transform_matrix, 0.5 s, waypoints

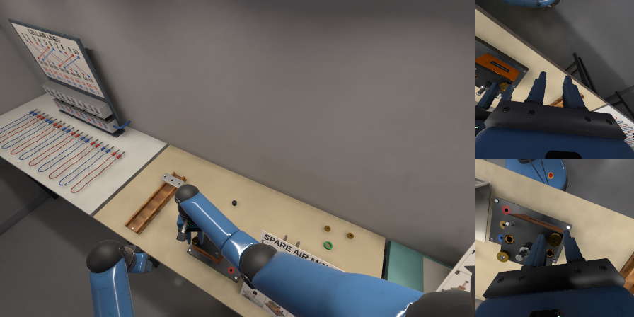R 459 113 940, -24 2 -97, 8 100 0, 34. L 361 274 1001, 18 -3 -98, 11 99 -1, 34. Base. Camera 110 -8 1765, 66 -7 -74, -11 -99 0
right matrix: -0.967 0.085 -0.238 0.459 0.083 0.996 0.015 0.113 0.239 -0.005 -0.971 0.940; gripper: 0.034
left matrix: -0.977 0.113 0.178 0.361 0.110 0.994 -0.028 0.274 -0.180 -0.008 -0.984 1.001; gripper: 0.034
base: 0.000 0.000 0.000

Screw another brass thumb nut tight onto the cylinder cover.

right matrix: -0.996 0.085 -0.040 0.461 0.085 0.996 0.001 0.113 0.040 -0.002 -0.999 0.938
left matrix: -0.977 0.113 0.179 0.360 0.110 0.994 -0.028 0.274 -0.181 -0.008 -0.983 1.001
